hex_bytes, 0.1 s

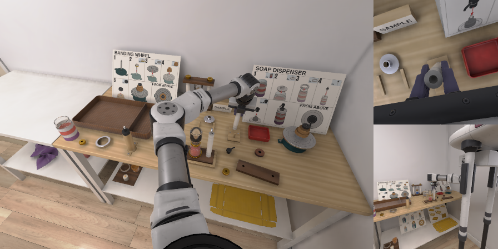R 254 548 649, 12 93 36, 95 0 -30, 21. Base. Head 13 44. Camera 661, 0 69 72, 100 0 0

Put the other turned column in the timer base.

83F802766800800800FD7800800800800800
